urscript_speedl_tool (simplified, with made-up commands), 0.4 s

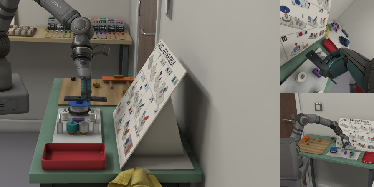R -145 437 1357, 0 100 1, 11 1 -99, 22, tips 13 21 104, 20 56 105, 5 56 105. Base. Camera 541, 1 29 96, 100 -5 0

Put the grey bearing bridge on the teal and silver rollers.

speedl(in_tool([-0.037, 0.120, 0.038, -0.01, 0.00, 0.02]), a=5)
rq_move(232)
set_thumb([0.000, 0.000, 0.000])
set_index([0.000, 0.000, 0.000])
set_middle([0.000, 0.000, 0.000])
set_base([0.000, 0.000, 0.000])
